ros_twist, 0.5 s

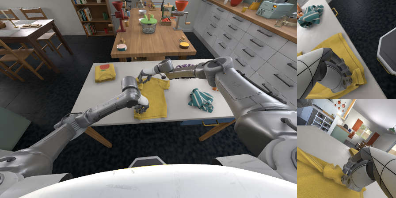R 722 -9 850, 0 37 -93, 15 92 36, 0, tips 18 47 132, 25 62 134, 6 61 134, -11 58 132. L 465 31 838, 0 38 -93, -6 92 38, 0, tips 18 -45 132, 24 -61 134, 7 -60 134, -11 -57 131. Base. Camera 131 -7 1413, 60 -5 -80, -9 -100 0

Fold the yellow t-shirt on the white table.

right_twist: {linear: {x: -0.001, y: -0.014, z: -0.045}, angular: {x: 0.10, y: 0.00, z: 0.01}}
right_gripper: {position: 0.000}
right_thumb: {thumb_x: 0.000, thumb_y: 0.000, thumb_z: 0.000}
right_index: {index_x: 0.000, index_y: 0.000, index_z: 0.000}
right_middle: {middle_x: 0.000, middle_y: 0.000, middle_z: 0.000}
right_ring: {ring_x: 0.000, ring_y: 0.000, ring_z: 0.000}
left_twist: {linear: {x: -0.002, y: -0.007, z: -0.027}, angular: {x: 0.09, y: 0.00, z: 0.01}}
left_gripper: {position: 0.000}
left_thumb: {thumb_x: 0.002, thumb_y: -0.002, thumb_z: -0.001}
left_index: {index_x: 0.000, index_y: 0.001, index_z: -0.002}
left_middle: {middle_x: 0.000, middle_y: 0.000, middle_z: 0.000}
left_ring: {ring_x: 0.000, ring_y: 0.000, ring_z: 0.000}
cmd_vel: {linear: {x: 0.000, y: 0.000}, angular: {z: 0.000}}
